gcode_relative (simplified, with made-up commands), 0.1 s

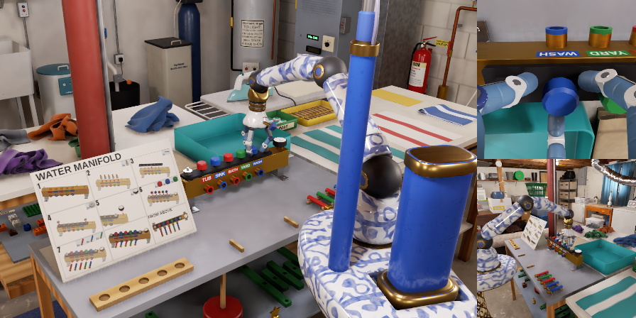R 610 181 141, 0 5 -100, 11 99 5, 43, tips 0 -28 146, 27 16 147, -25 14 146. Base. Camera -983 645 856, 88 -23 -41, -24 -97 2

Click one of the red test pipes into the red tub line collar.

G91 G1 X0.1 Y0.1 Z2.8 A0.0 B0.0 C0.0 S44.3
